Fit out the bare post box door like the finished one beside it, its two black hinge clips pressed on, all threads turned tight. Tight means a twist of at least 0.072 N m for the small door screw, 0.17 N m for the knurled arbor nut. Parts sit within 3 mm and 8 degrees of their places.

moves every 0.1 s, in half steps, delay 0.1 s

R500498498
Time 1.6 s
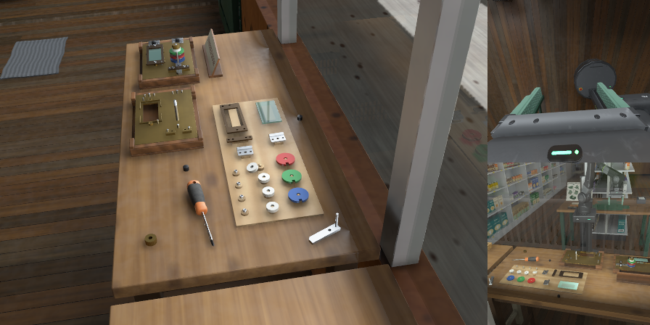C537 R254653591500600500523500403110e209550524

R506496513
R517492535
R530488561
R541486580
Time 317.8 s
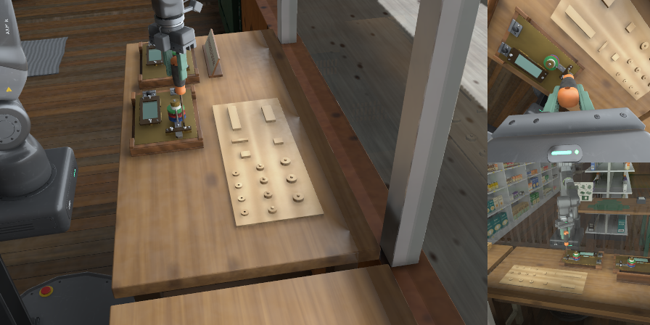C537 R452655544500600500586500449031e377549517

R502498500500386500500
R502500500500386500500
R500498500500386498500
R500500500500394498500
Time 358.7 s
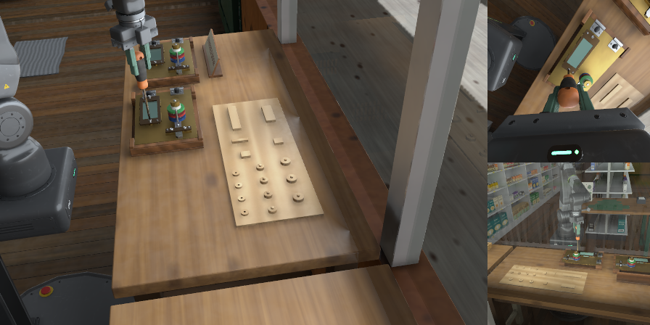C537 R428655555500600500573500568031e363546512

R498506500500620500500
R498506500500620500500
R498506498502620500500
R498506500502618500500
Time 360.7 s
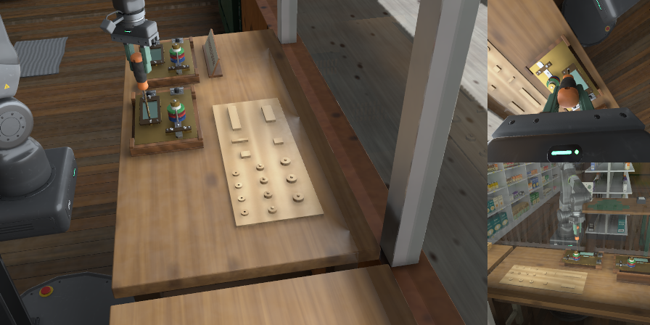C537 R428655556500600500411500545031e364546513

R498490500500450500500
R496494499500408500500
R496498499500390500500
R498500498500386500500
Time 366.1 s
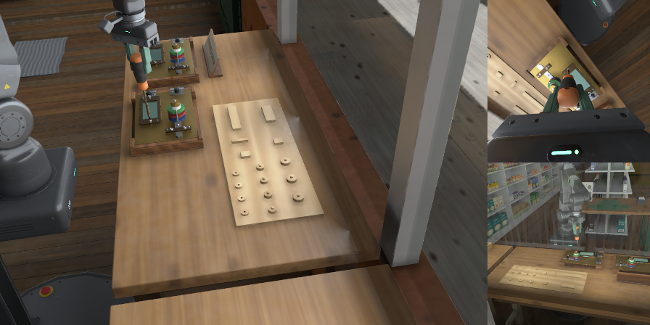C537 R428655556500600500411500545031e363546513

R496498499500390500500
R498500498500386500500
R498500498500386500500
R498498498500386500500
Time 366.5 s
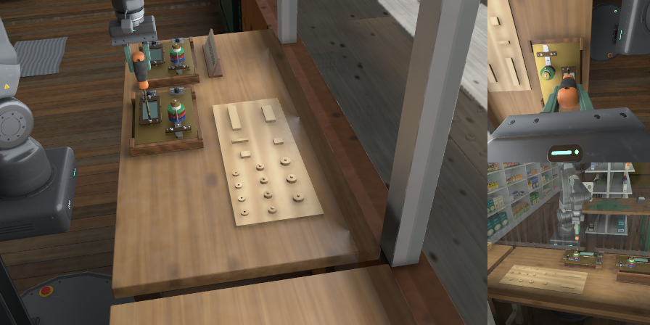C537 R427655556500600500404500472031e363546512

R496498497500386500500
R499500496500386500500
R499500496500386500500
R501500496500386500500
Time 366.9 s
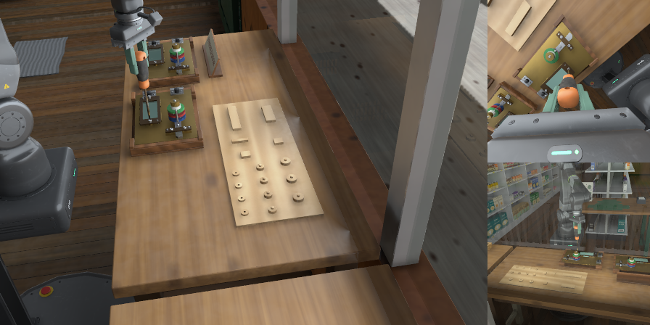C537 R427655556500600500458500409031e363546512

R501498496500386500500
R500498498500386500500
R500498498500386498500
R500500498500386498500
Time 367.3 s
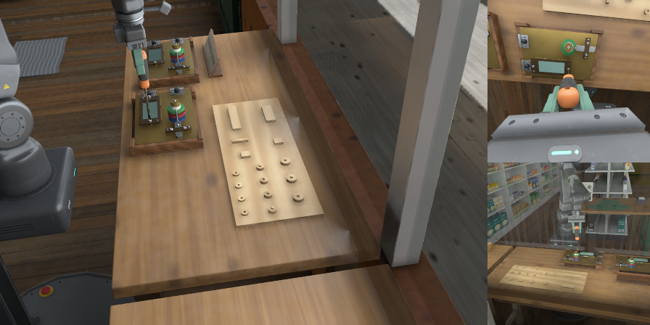C537 R427655555500600500541500409031e363546512

R501500496500386500500
R502500498498384500500
R502498498500384498500
R502498500500386500500
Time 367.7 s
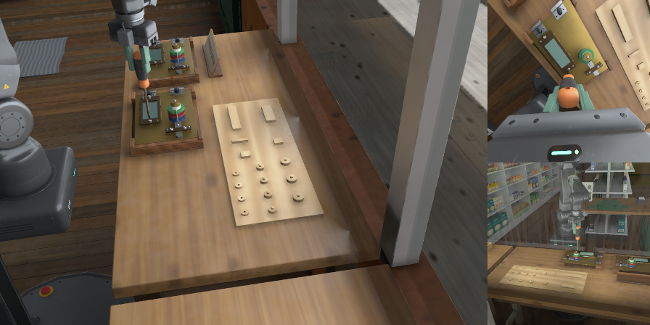C537 R427655555500600500596500471031e363546512

R502498498500386500500
R502500500500386500500
R500500500500386498500
R500500500500394498500
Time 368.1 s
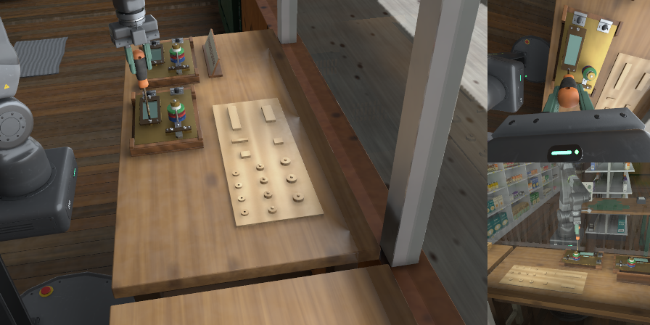C537 R428655555500600500585500553031e363546512

R500506500500434500500
R500512500500476500500
hold
hold
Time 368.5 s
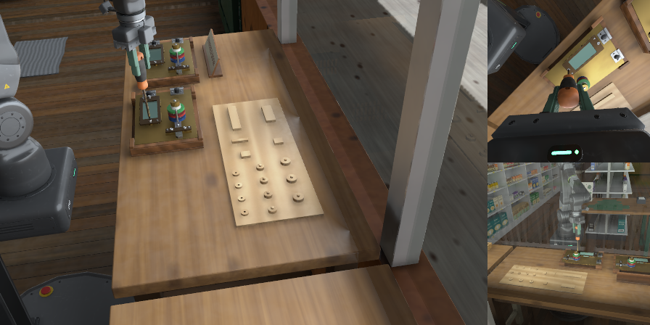C537 R428656555500600500548500588031e364546513

R500508498500548500500
R500508498500596500500
R498508498500616500500
R498508498500618500500
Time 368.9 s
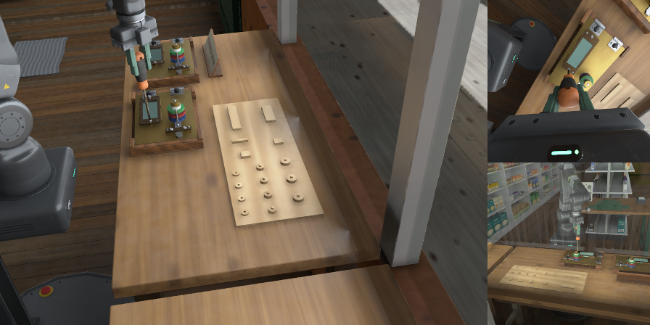C537 R428656555500600500574500567031e364546513

R498508498502618500500
R498508498502618500500
R498508500500618500500
R498508500500618500500
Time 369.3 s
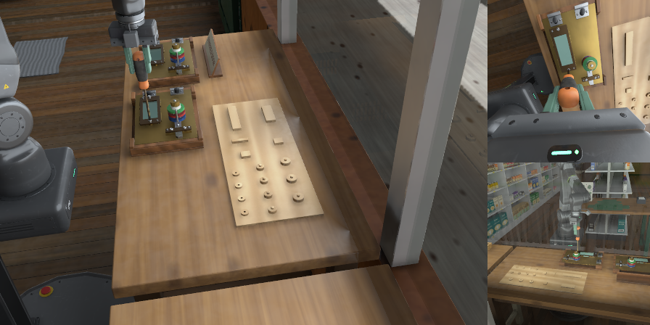C537 R428656555500600500599500488031e363546512

R498508500500618500500
R498508500500618500500
R498508502500618500500
R498508502500618500500
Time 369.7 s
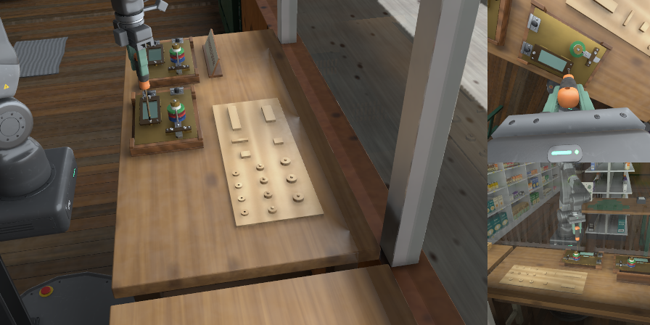C537 R427656555500600500555500417031e363546512

R500508500500618500500
R500508500502618500500
R500508500500618500500
R500508502500618500500
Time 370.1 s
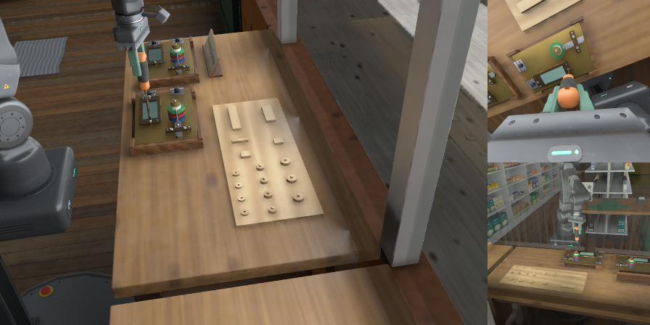C537 R427656555500600500473500404031e363546512

R502508502500618500500
R502508500500618500500
R502508500500618500500
R502508500500618500500
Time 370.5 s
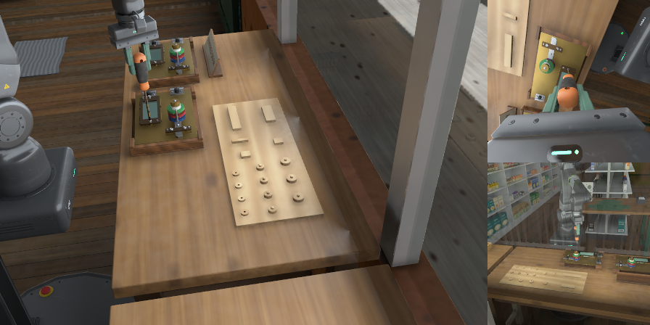C537 R427656556500600500409500458031e364546513

R502508498500618500500
R502506498500608500500
R500500498500564500500
R498494500500510498500
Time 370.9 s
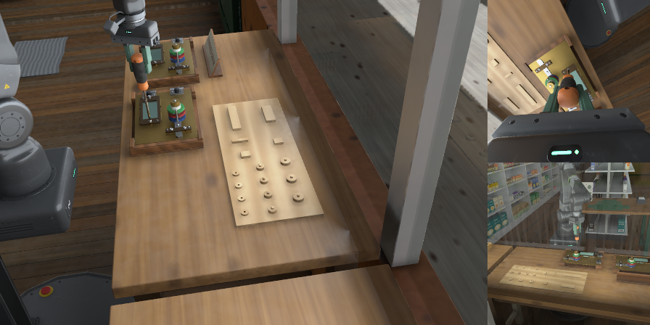C537 R428656556500600500408500539031e364546513

R498494500500452498500
R498496500500408500500
R498498498500390500500
R498498498500388500500
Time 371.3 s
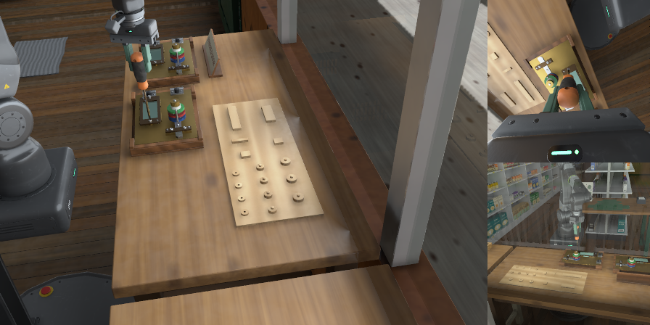C537 R427655556500600500401500513031e363546512

R496498497500386500500
R496500497500386500500
R498500498500386500500
R501498496500386500500
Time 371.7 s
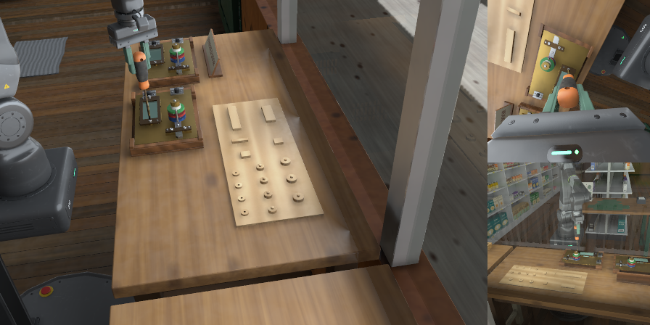C537 R427655556500600500425501434031e363546512

R501498496500386500500
R499500496500386500500
R498500498498386500500
R500500498498386500500
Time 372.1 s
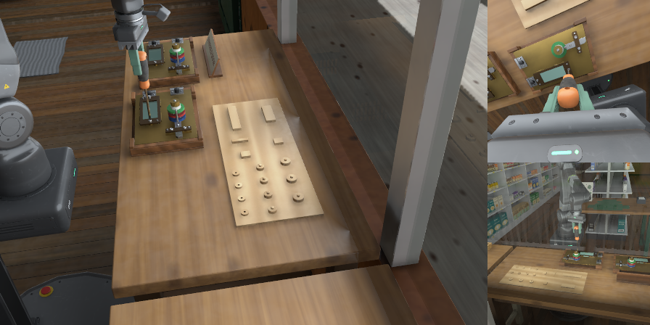C537 R427655555500600501500501400031e363546512

R500498498500386500500
R503498496500386500500
R503498496500384498500
R502500498500384500500
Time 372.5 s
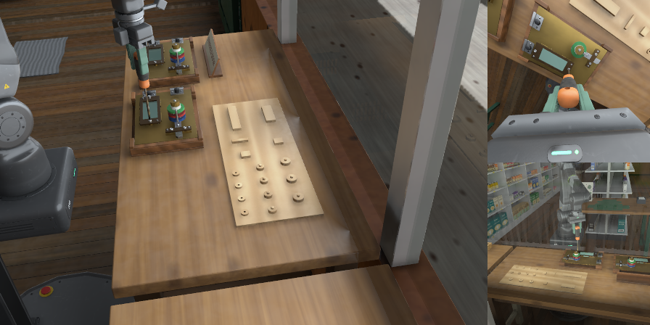C537 R427655555500600500575500434031e363546512

R500500498500386500500
R502500498500386500500
R502498500500386500500
R502498500500386500500
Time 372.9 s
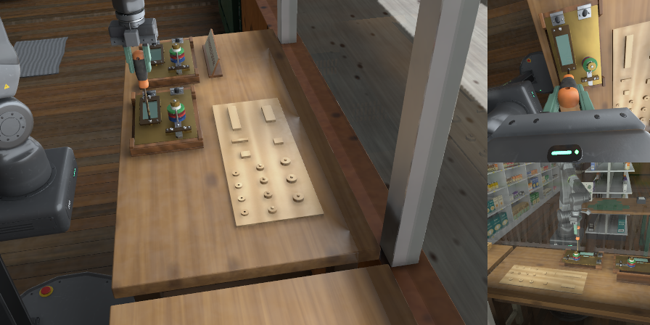C537 R428655555500600500599500514031e363546512

R500500500500386498500
R500500500500394498500
R500506500500432500500
R500512500
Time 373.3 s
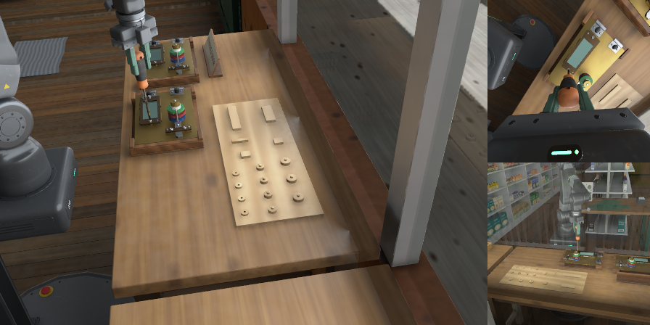C537 R428655555501600500557500582031e363546512

hold
hold
R498508498500548500500
R498508498500596500500
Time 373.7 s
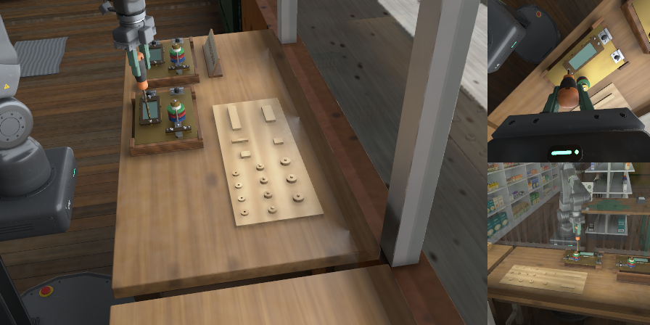C537 R428656555500600500547500588031e364546513

R498508498500616500500
R498508498502618500500
R498508498502618500500
R498508498500618500500
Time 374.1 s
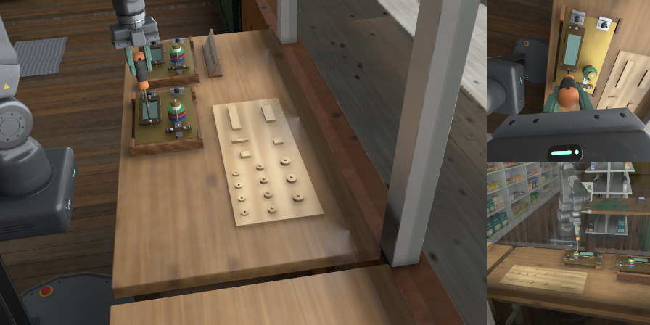C537 R428656555500600500595500531031e364546512

R498508500500618500500
R498508500500618500500
R498508500500618500500
R498508500500618500500
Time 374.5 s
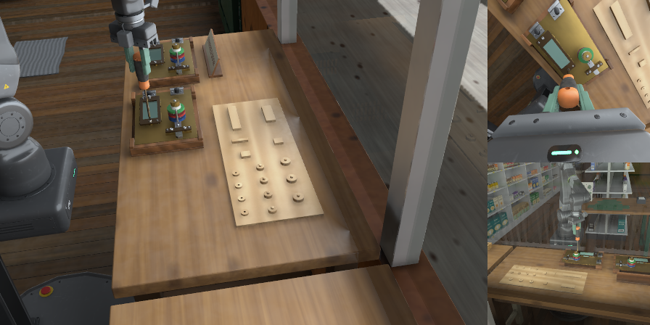C537 R427656555500600500585500448031e363546512

R498508502500618500500
R498508502500618500500
R498508502500618500500
R500508500502618500500
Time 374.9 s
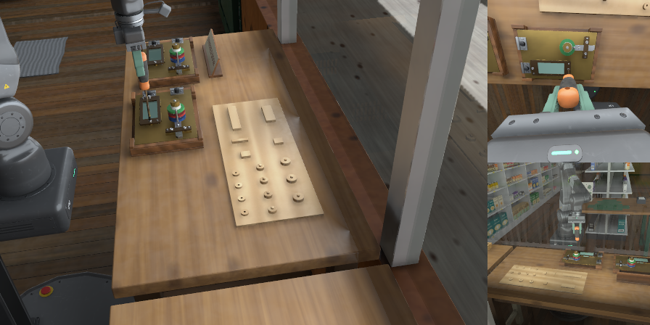C537 R427656555500600500516500401031e363546512

R500508500502618500500
R500508502500618500500
R500510502500618500500
R502510500500618500500
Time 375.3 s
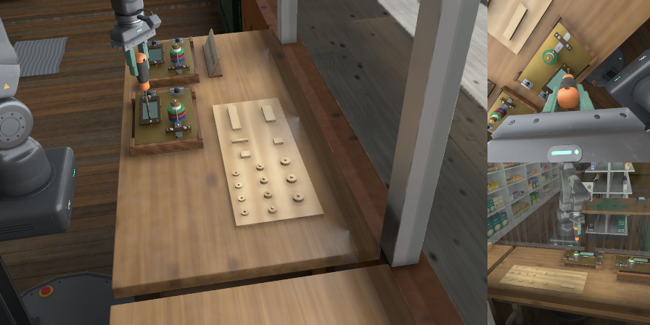C537 R427656556500600500435500424031e363546512

R502510500502620500500
R502510500502620500500
R502510500500618500500
R502508500500608500500
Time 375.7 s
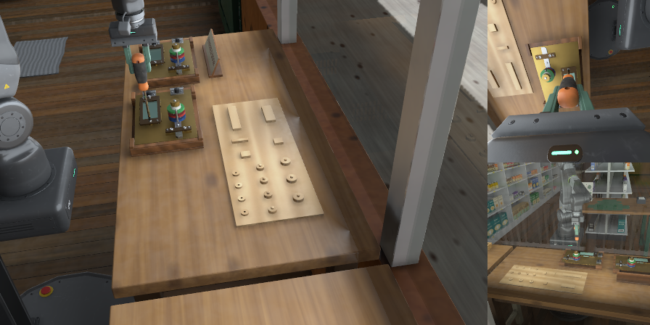C537 R427656556500600500400500500031e364546513

R500502498500564500500
R500496498502510500500
R498494500500452500500
R498494500500410500500
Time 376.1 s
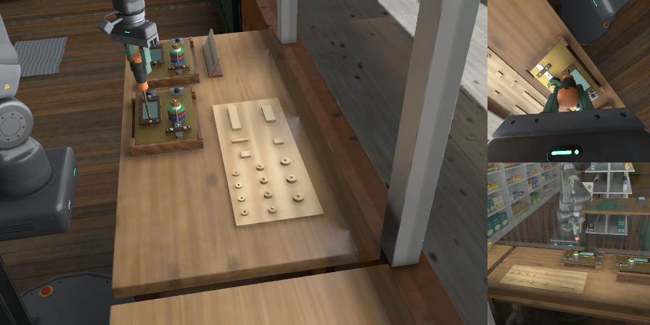C537 R428656556500600500411500545031e364546513

R496498499500390500500
R496500497500386500500
R498500498500386500500
R498498498500386500500
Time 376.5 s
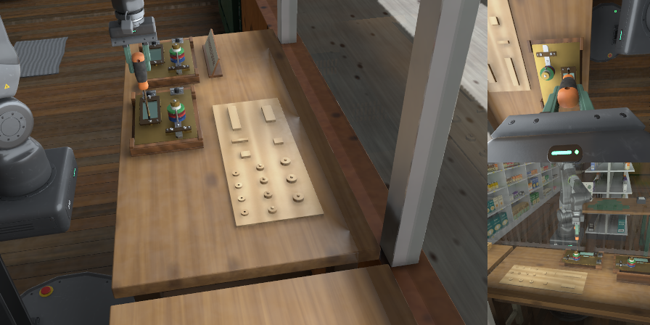C537 R427655556500600500404500472031e363546512

R498498498500386500500
R499500496500386500500
R499500496500386500500
R499500496500386500500
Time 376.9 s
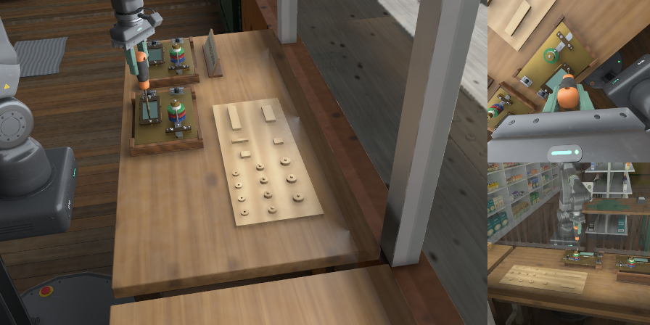C537 R427655556500600500458500409031e363546512

R499498496500386500500
R501498496500386500500
R503500496500386500500
R502500498500386498500
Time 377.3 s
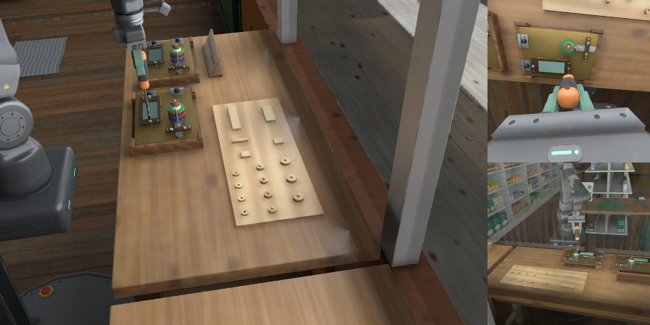C537 R427655555500600500541500409031e363546512

R502500498500386498500
R500498498500384500500
R502498498498384500500
R502500498500386498500
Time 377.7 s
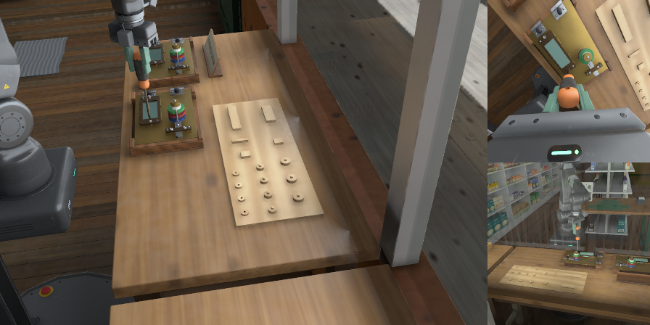C537 R427655555500600500596500471031e363546512

R502500500500386500500
R502498500500386500500
R502498500500386500500
R500500500500394498500
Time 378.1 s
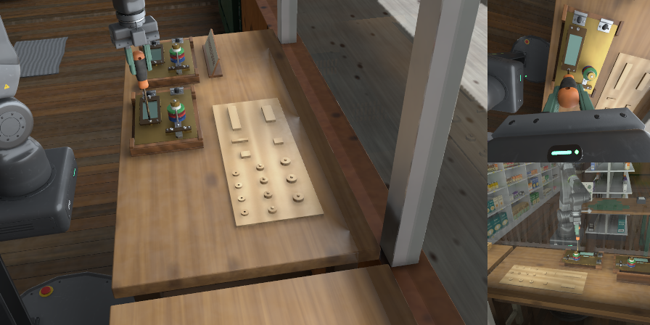C537 R428655555500600500585500553031e363546512

R500506500500434498500
R500512500500476500500
R500510500
hold
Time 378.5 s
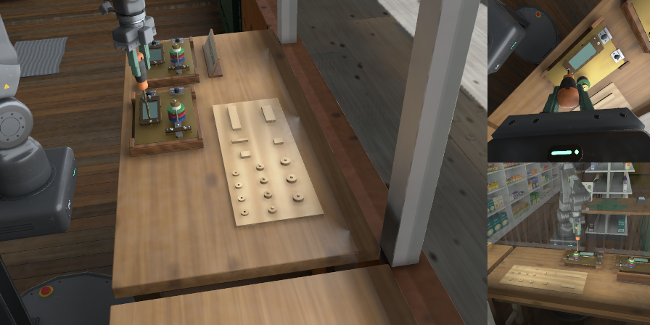C537 R428656555500600500548500588031e364546513

hold
R500510498502546500500
R498510498502592500500
R498510498500610500500
